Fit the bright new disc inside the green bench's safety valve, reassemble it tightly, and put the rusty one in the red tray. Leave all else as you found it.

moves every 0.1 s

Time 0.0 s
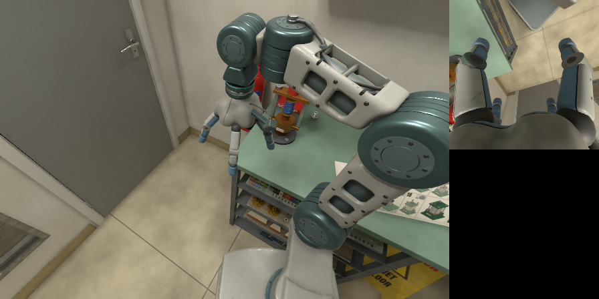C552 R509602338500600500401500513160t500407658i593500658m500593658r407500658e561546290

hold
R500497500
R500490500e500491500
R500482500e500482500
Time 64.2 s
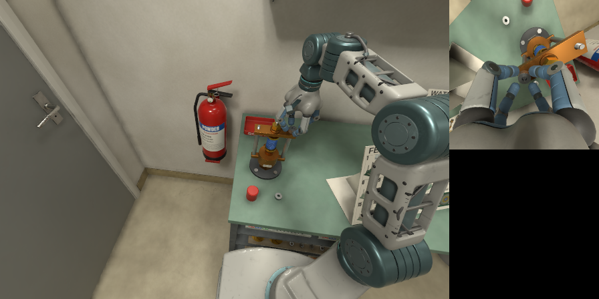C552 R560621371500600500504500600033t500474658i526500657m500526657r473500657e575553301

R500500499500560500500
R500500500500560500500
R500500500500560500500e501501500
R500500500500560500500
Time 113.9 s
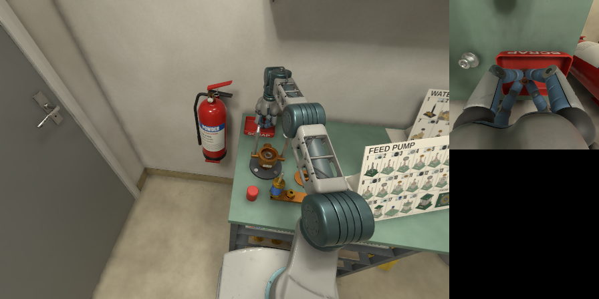C552 R549672428501600505440496580014t500485657i516500657m500517657r483500657e556598353

R500506500
hold
hold
Rt500507497i486500493m500487494r513500493
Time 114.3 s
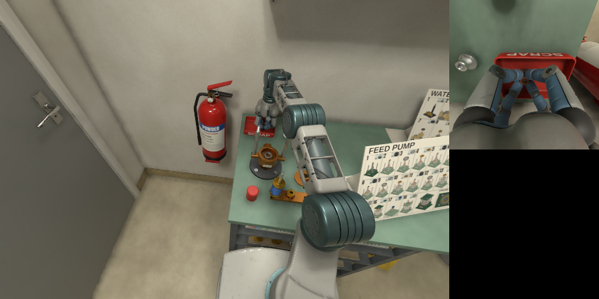C552 R549674428501600505440496580014t500485657i516500657m500517657r483500657e556598354

Rt500502499i495500498m500496498r505500498
Rt500499500i501500500m500501500r499500500
R500499500t500497500i503500500m500503500r497500500
Rt500495500i505500500m500505500r495500500
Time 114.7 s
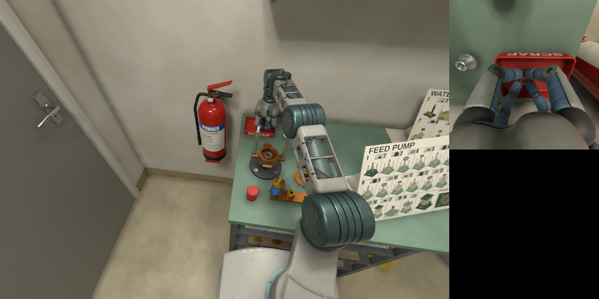C552 R549673428501600505440496580019t500482657i519500658m500520657r481500658e556598354

Rt500492500i508500500m500508500r492500500
Ri506500500m500506500r494500500
Rm500502500r497500500
R500498500
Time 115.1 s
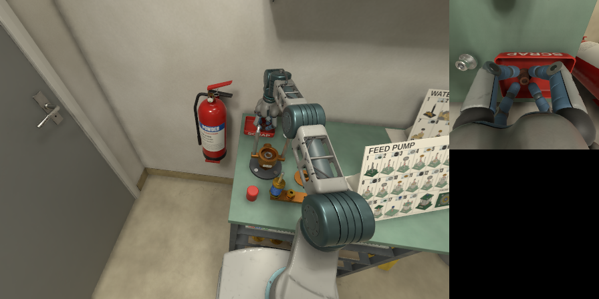C552 R549673428501600505440496580032t500475657i525500658m500526657r475500658e556598354

R500493500
R501487499t500499500i501500500m500501500r499500500
R504482498
R511480496499500500500
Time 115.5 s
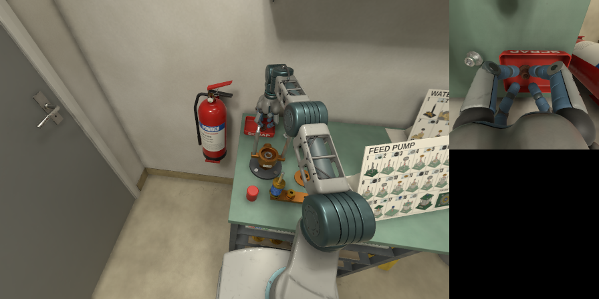C552 R550667428501600505440496580034t500474657i526500658m500526657r474500658e557596353

R526481491498500500500
R541485485497500500500
R549489481497500501500e533488488
R547492482497500501500e531491489
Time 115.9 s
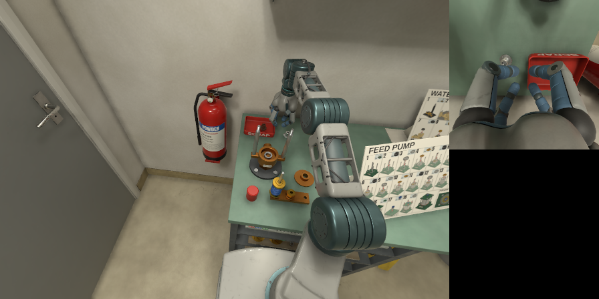C552 R565662422500600502440499580034t500474657i526500658m500527657r474500658e566590349

R537494487e523494492
R524495492e515497494
R511497495
hold
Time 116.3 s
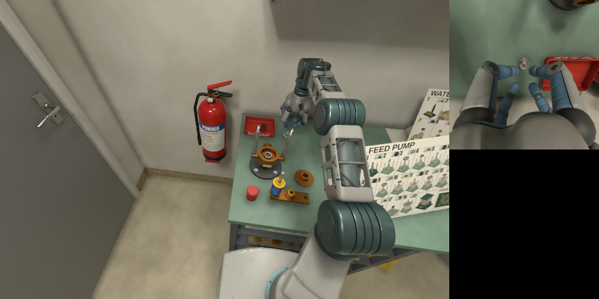C552 R577659418500600501440500580034t500474657i526500658m500527657r474500658e574588346

hold
hold
hold
R500509499
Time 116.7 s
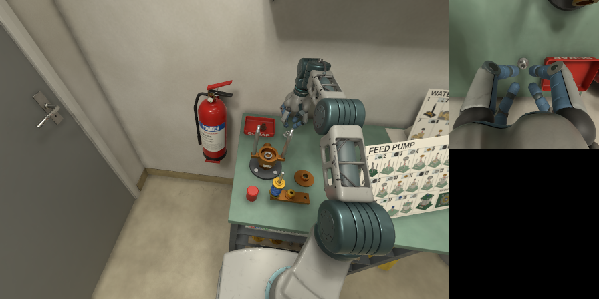C552 R576660418500600500440500580034t500474657i526500658m500527657r474500658e574588346

R500518497
R501523496
R501523496t500504500i495500500m500496500r505500500
R500521498
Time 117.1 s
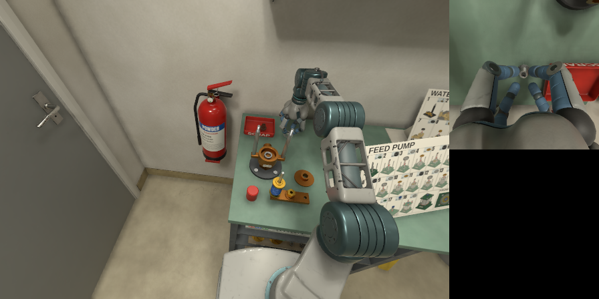C552 R576668417500600500440500580032t500475657i525500658m500526657r475500658e574590346

R500517500t500504500i495500500m500496500r505500500
R500512501500500500500t500504500i495500500m500496500r505500500
R500508500t500504500i495500500m500496500r505500500
R500505500t500504500i495500500m500496500r505500500
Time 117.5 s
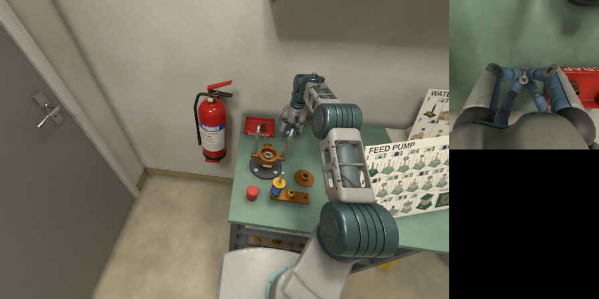C552 R577674416500600500440500580021t500481657i518500658m500520657r481500658e575592346

Rt500505500i494500499m500496500r506500499
Rt500499500i499500499m500496500r500500499
Rt500501500i498500499m500499500r502500499
Rt500505498i491500496m500494497r509500496
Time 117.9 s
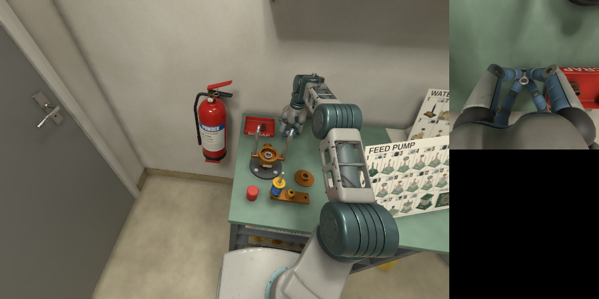C552 R576675417500600500440500580017t500482658i518500658m500518658r482500658e575592346

Rt500510495i484500492m500488493r516500492
R500499500t500512493i480500489m500483490r520500489
R500494500t500511494m500484491
R500488499r519500490
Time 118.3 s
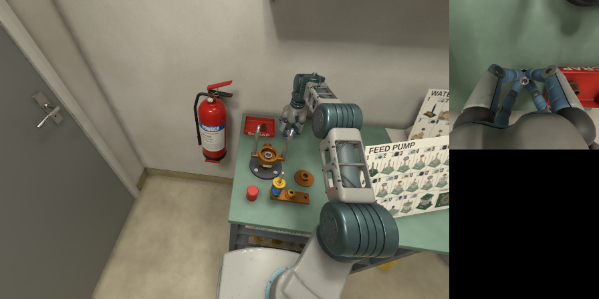C552 R576673416500600500440500580014t500484656i516500657m500517656r484500657e575592346

R497483496
R492478491i481500490
R484471484
R478466478e495473479
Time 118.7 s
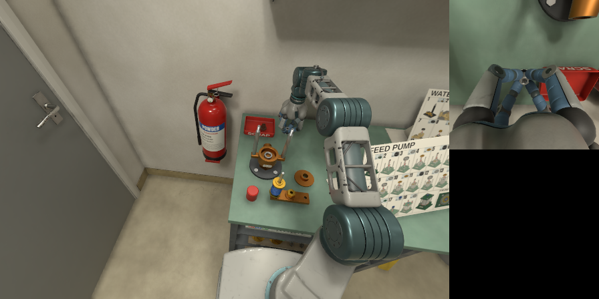C552 R572663411500600500440500580014t500484656i516500657m500517656r484500657e574584342

R474463475e494473476
R473461475e492472477
R472459476e491473477
R472459477e491476479
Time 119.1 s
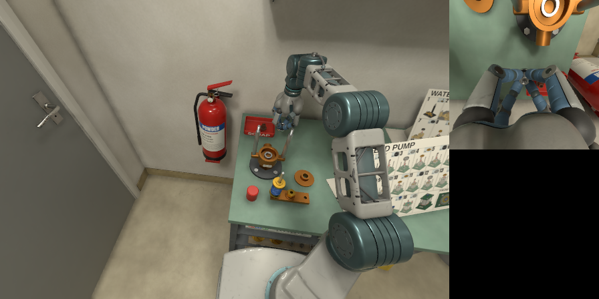C552 R560646401500600501440500580014t500484656i516500657m500517656r484500657e571572331

R473459475e492478478
R474461472e494481477
R476466466e497480471
R479472461
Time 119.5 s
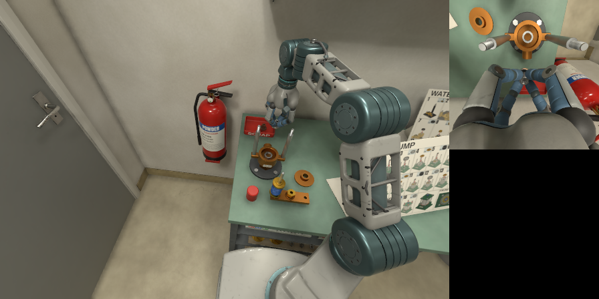C552 R551632390500600501440500580014t500484656i516500657m500517656r484500657e568563319

R484482459
R490492461
R495500472
R498507485
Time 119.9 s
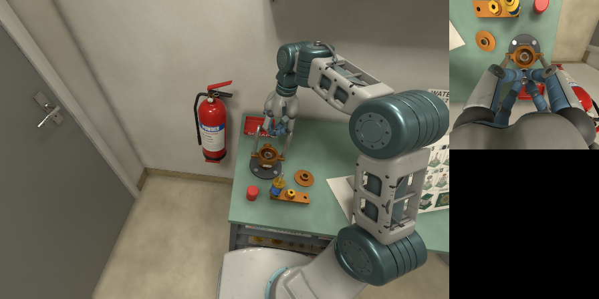C552 R546628374500600501440499580014t500484656i516500657m500517656r484500657e569556306

R499518495
R500527499
R500533500
R500535500
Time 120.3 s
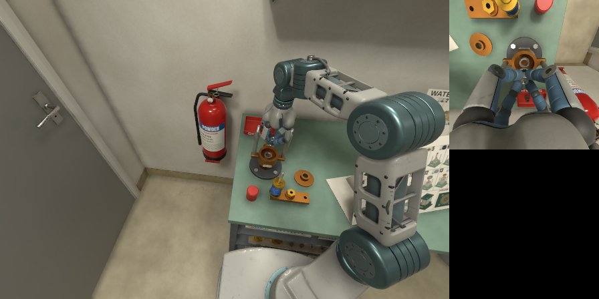C552 R545640373500600500440500580014t500484656i516500657m500517656r484500657e569557307

R500534500
R500531500
R500526500
R500520500
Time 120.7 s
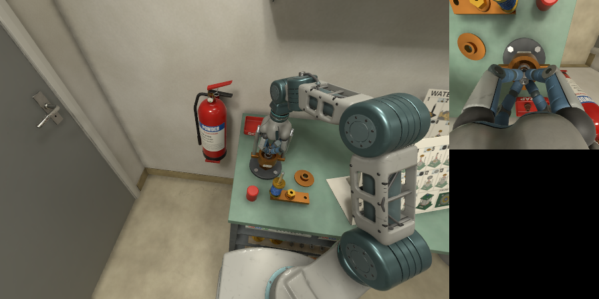C552 R545653373500600500440500580014t500484656i516500657m500517656r484500657e568560310

R500515499
R500510500
R500505500
hold
hold
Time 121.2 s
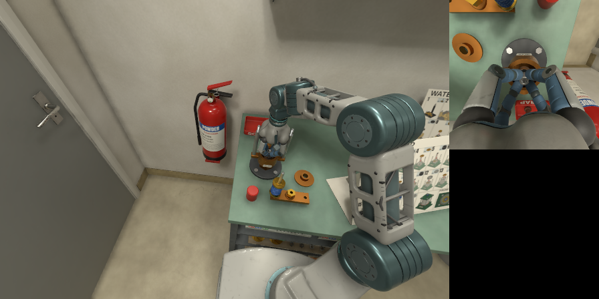C552 R545656373500600500440500580014t500484656i516500657m500517656r484500657e568561311

Rt500505498i490500496m500492496r510500496
R500500500t500501500i501500500m500501500r499500500
Rt500498500i502500500m500502500r498500500
Rt500496500i504500500m500504500r496500500
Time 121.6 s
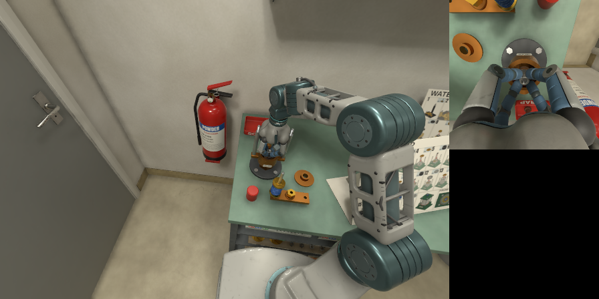C552 R545656373500600500440500580018t500482657i518500658m500519657r481500658e568561311

Rt500493500i508500500m500506500r493500500
Rt500493500m500506500r493500499
Rr495500500
R500498500m500502501r498500500
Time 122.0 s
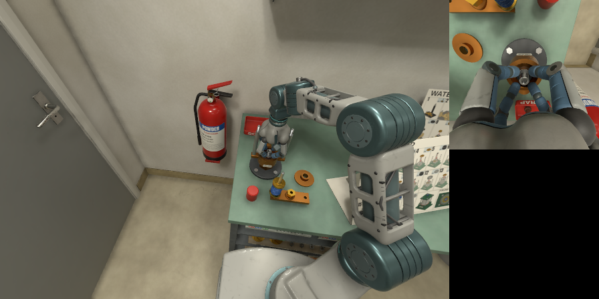C552 R545656373500600500440500580031t500475657i526500658m500525657r475500657e568561311

R500493500t500500501
R500487500
R500480500e503498493
R500473500
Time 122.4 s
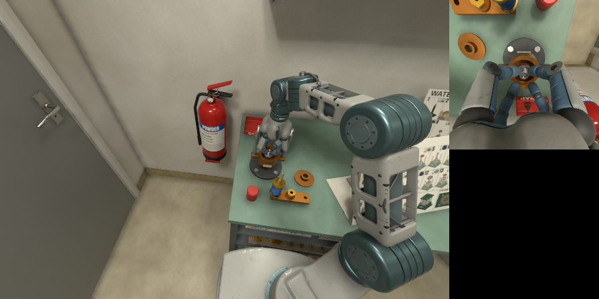C552 R545650373500600500440500580032t500475658i526500658m500526658r475500657e569560309

R501469500i499500500
R500467500
R500466501
R500466500
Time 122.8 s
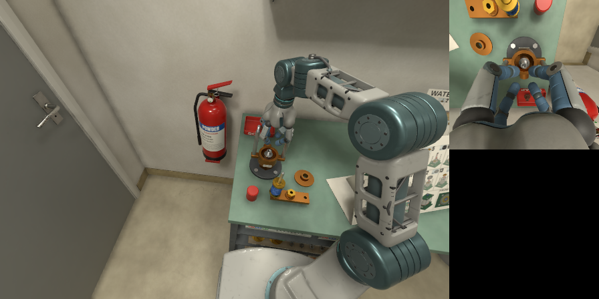C552 R546635373500600500440500580032t500475658i525500658m500525658r475500657e570557306

R500471500
R499475497t500493500i507500500m500507500r493500500
R498479490
R499482482m500505500r495500500
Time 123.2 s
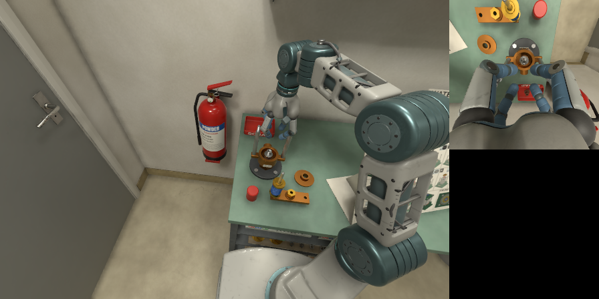C552 R545625370500600500440500580043t500469658i531500658m500531658r469500657e570554303

R503485473
R508491468
R517503467
R525516470
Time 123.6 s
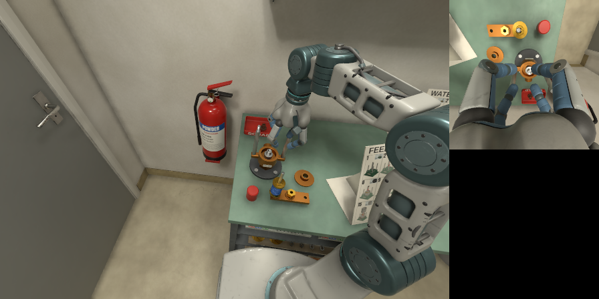C552 R549622359500600501440500580045t500468658i532500658m500532658r468500657e575550291

R531526474
R533533479
R534537486
R535538492
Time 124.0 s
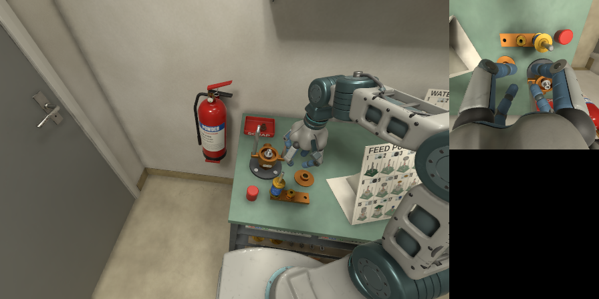C552 R563636350500600500440500580045t500468658i532500658m500532658r468500657e580549283

R535539500
R534539507e507510516
R531538513e507514522
R528535516e507515525
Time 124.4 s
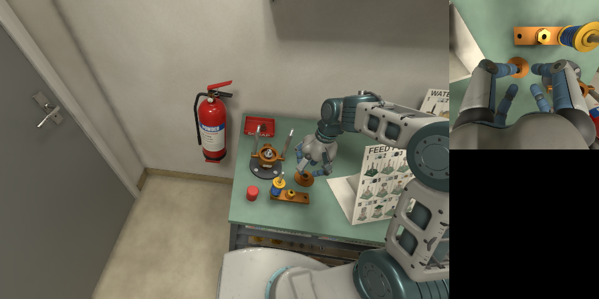C552 R579655353500600499440500580045t500468658i532500658m500532658r468500657e584553289

R521527516e506514521
R513518513
R506508506
hold
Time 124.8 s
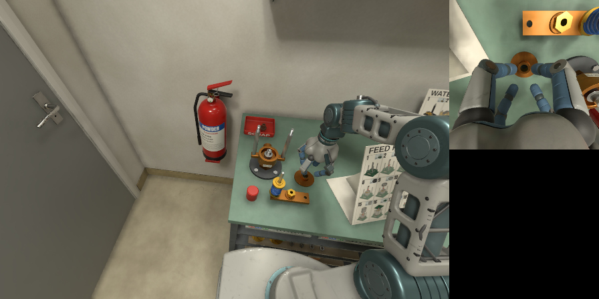C552 R584661357500600500440500580045t500468658i532500658m500532658r468500657e585558296

hold
hold
hold
R500513501
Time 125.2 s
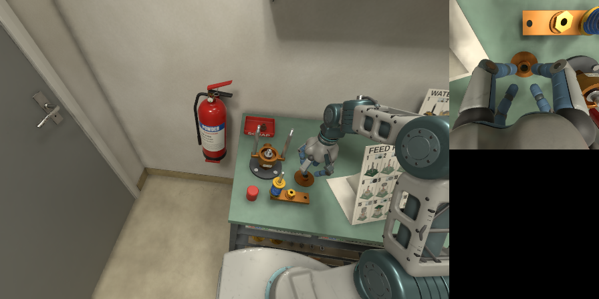C552 R584662357500600500440500580045t500468658i532500658m500532658r468500657e585558296

R500525501t500506500i494500500m500494500r505500500
R500529500
R500525500t500506500i494500500m500494500r505500500
R500520499t500506500i494500500m500494500r505500500
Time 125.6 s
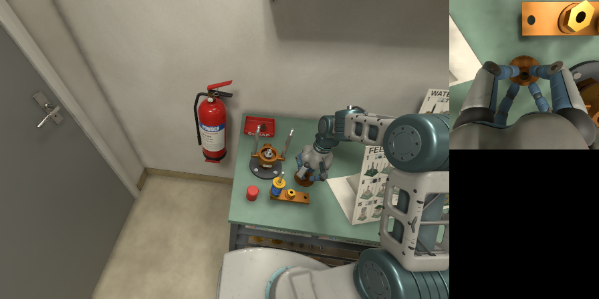C552 R584673357500600500440500580032t500474658i526500658m500526658r473500657e585561301

R500514500t500506500i494500500m500494500r505500500
R499507500t500503500i497500500m500494500r505500500
Rt500505498i494500497m500494497r504500498
Rt500512494i483500492m500484492r514500493
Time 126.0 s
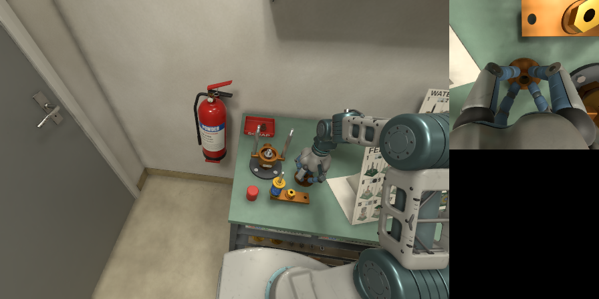C552 R584676357500600500440500580028t500476658i524500658m500524658r476500658e585563303

Rt500518490i474500486m500474485r523500487
R500501500t500520490i472500484m500471484r526500486
Rt500519490m500472484
R500499500t500518491i474500485m500473485r524500487
R500495500i473500485m500472484r525500486
R499488500t500514494i480500490m500479489r518500491
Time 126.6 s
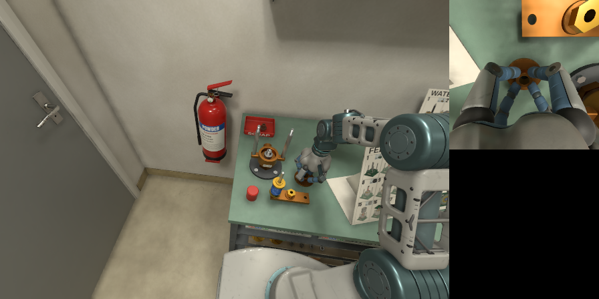C552 R584676357500600500440500580027t500477657i523500657m500523658r477500657e585562302

R497478499t500515493i478500489m500477488r520500490
R494470497t500517492i475500487m500474486r523500488
R485462492t500519490i472500484m500472484r525500486
R475458487
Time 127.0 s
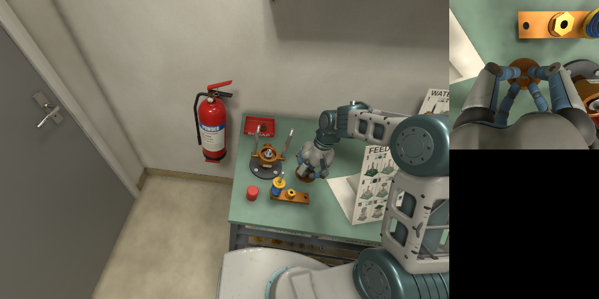C552 R580664355500600500440500580027t500477657i523500658m500523658r477500657e584557296

R467458485i473500485
R463460486t500518491
R460462490
R459462496
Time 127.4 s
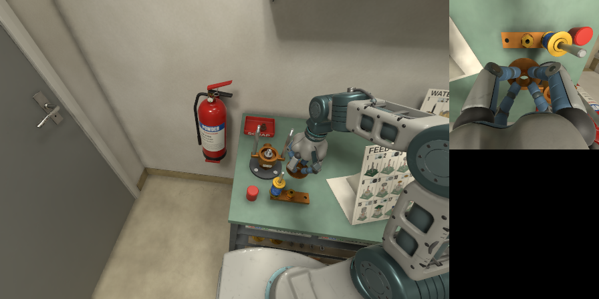C552 R565646349500600501440500580026t500478657i523500658m500523658r477500657e580551285

R458461503
R460462510
R466467520
R473473529
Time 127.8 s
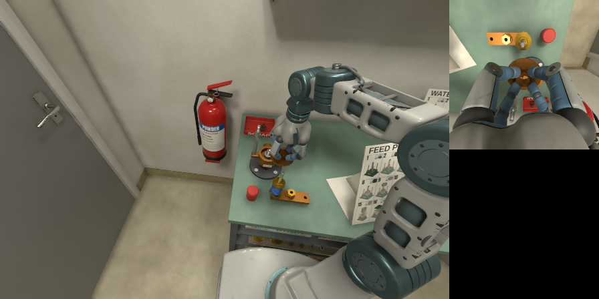C552 R550632352500600500440500580026t500478657i523500658m500523658r477500657e575550288

R484483539
R494492543e487514539
R501499537
R504504525
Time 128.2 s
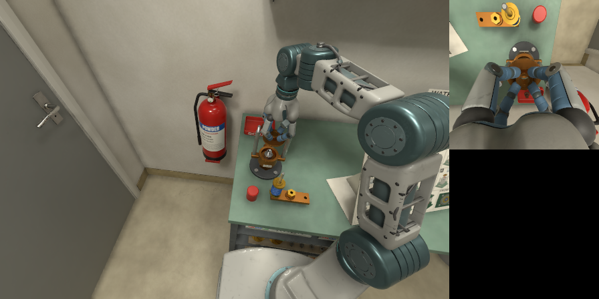C552 R545627370500600499440501580026t500478657i523500658m500523658r477500657e570555303

R503513512
R501522504
R500529500
R500533499
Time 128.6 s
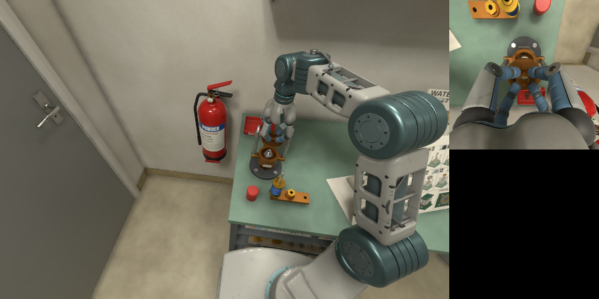C552 R545634373500600500440500580026t500478657i523500658m500523658r477500657e569557307

R500534499
R500532499
R500527500
R501521500
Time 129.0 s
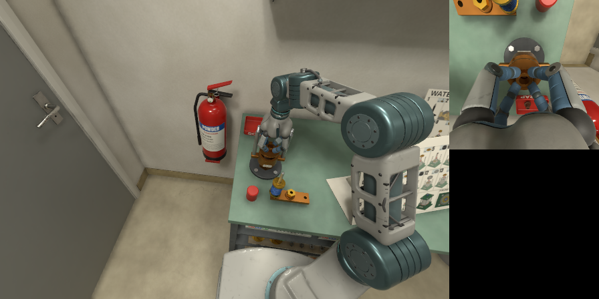C552 R545650373500600500440500580026t500478657i523500658m500523658r477500657e568560309

R501514500
R500510499
hold
R500501500
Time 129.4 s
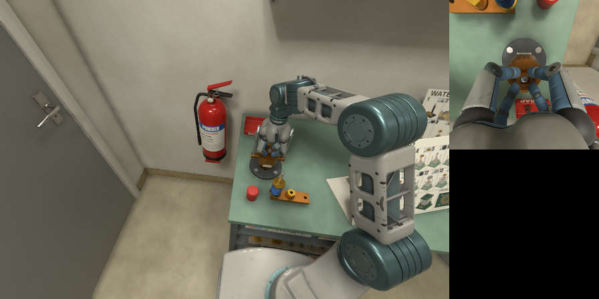C552 R545655373500600500440500580026t500478657i523500658m500523658r477500657e568561311

hold
R500501500
R500502500t500514494i479500490m500478489r519500491
R500501500t500505498i493500497m500492497r507500497
Rt500499500i501500500m500501500r499500500
Rt500497500i503500500m500503500r497500500
Rt500495500i505500500m500505500r495500500
Rt500493499i507500499m500507499r493500500
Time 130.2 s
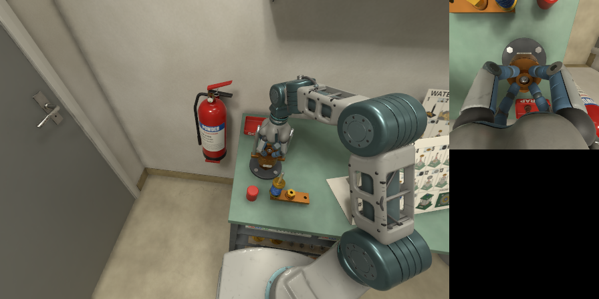C552 R545655373500600500440500580034t500474658i526500658m500526658r474500657e568561311

Rt500495499i505500499m500505499r495500500
Rt500498500i502500500r498500500
R500498500
R500493500m500499500
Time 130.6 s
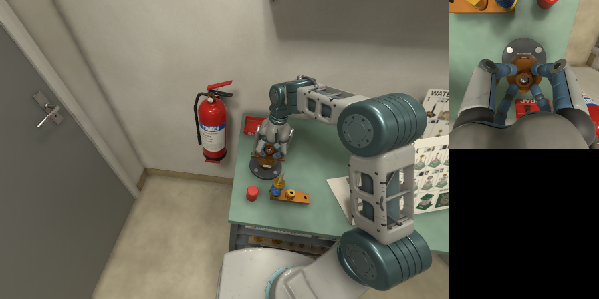C552 R545655373500600500440500580043t500469657i531500657m500531657r469500657e568561311

R500486500m500499500
R500478500
R500472500
R500468500e503495492
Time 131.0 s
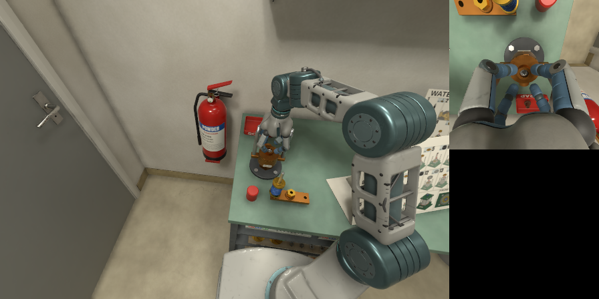C552 R545646373500600500440500580042t500469657i531500658m500530657r469500657e569558308

R500466500e503498493
R500464500e501495496
R500466499e501495496
R499474497e501496495
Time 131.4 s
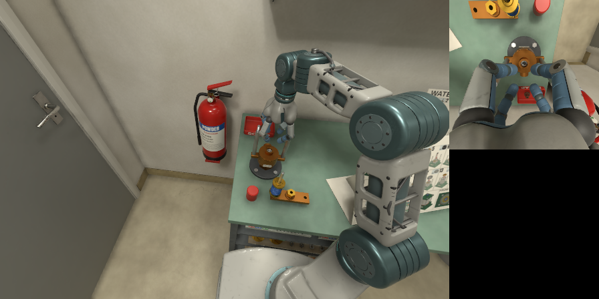C552 R545631373500600500440500580042t500469657i531500658m500530657r469500657e570556305

R498482491t500501500i499500500r501500500e501495492
R496487478t500505498i492500497m500493498r507500498
R495492464t500503500i497500500m500497500r503500500
R499501453t500506498i490500497m500491497r508500497
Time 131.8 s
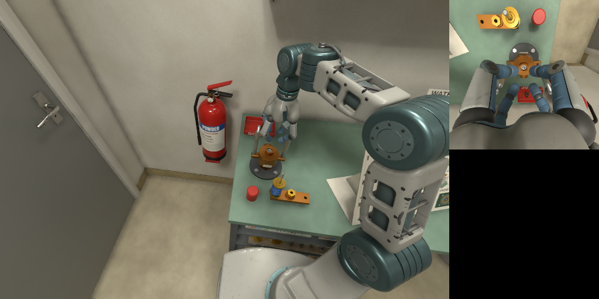C552 R544625364500600501440500580035t500473656i526500656m500527656r473500656e572553297

R502510448t500498501i502500501m500502501r498500501
R506516449t500505498i491500497m500492497r509500497
R509518454t500498501i502500501m500502501r497500501
R510516465t500505498i492500497m500493497r507500497
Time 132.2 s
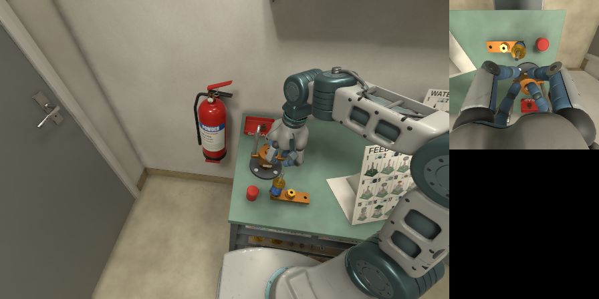C552 R546631343500600501440499580028t500475656i521500655m500522655r478500655e578548280

R508512477t500498501i506500502m500505502r495500502
R504507490t500498501
R501502497t500497502
hold
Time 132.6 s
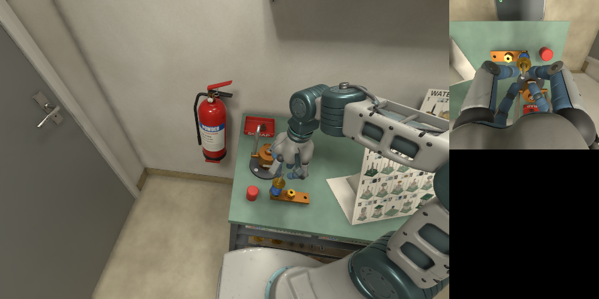C552 R548634336500600500440500580034t500474657i526500657m500526657r474500657e580548275

Rm500501501r499500501
hold
hold
R500509501
R500517500t500505500i496500500m500495500r505500500
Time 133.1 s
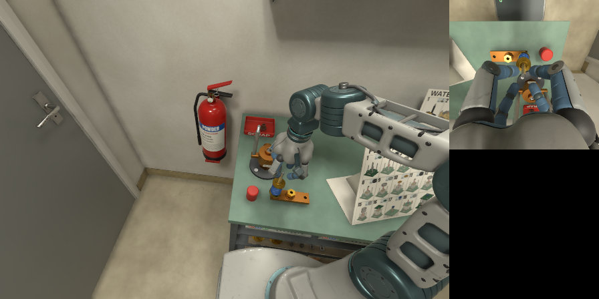C552 R548634337500600500440500580035t500473657i527500657m500527658r473500658e579548275

R501519500
R501517500t500505500i495500500m500495500r505500500
R500513500t500505500i495500500m500495500r505500500
R500510500t500505500i496500500m500495500r505500500
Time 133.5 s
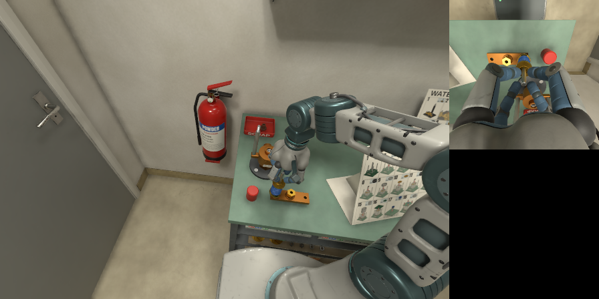C552 R549643337500600500440500580023t500480658i522500657m500521658r478500658e578548278

Rt500505500i495500500m500495500r505500500
R500502500t500505500i495500500m500494500r505500500
Rt500505500i495500500m500494500r505500500
Rt500505500i495500500m500494500r506500500
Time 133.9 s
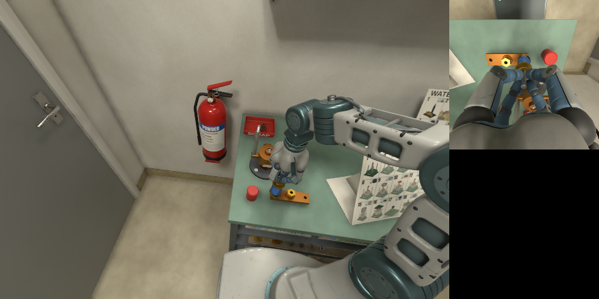C552 R549644337500600500440500580010t500486658i516500657m500515658r484500658e578548278

Rt500500499i495500500m500494500r506500500
Rt500499499i495500500m500499499r506500499
Rt500506497i494500497m500492496r507500496
Rt500516492i481500488m500479487r520500487
